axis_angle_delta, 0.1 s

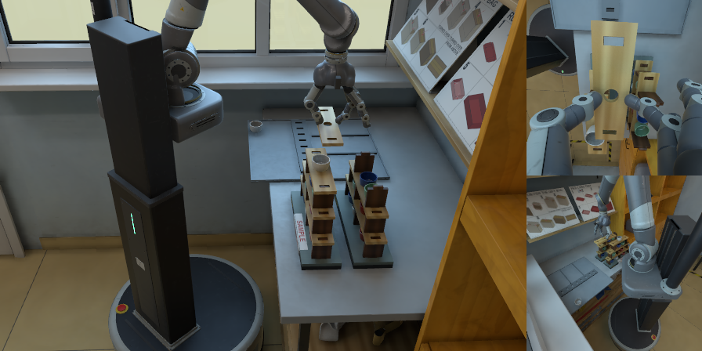R 314 -363 316, 1 1 -100, 73 -68 0, 33, tips 0 -31 175, 30 99 174, 0 26 177, -30 100 174. Base. Camera -738 -1117 1015, 59 57 -58, 70 -71 1

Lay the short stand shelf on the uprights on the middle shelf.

position: -2.0 -5.7 -0.5; rotation: -0.77 0.61 -0.20 0.4; gripper: 1.8; thumb: 0.0 2.2 -0.8; index: 0.0 -0.2 0.1; middle: 0.0 -3.2 -1.4; ring: 0.0 -0.3 0.2
base: 0.0 0.0 0.0
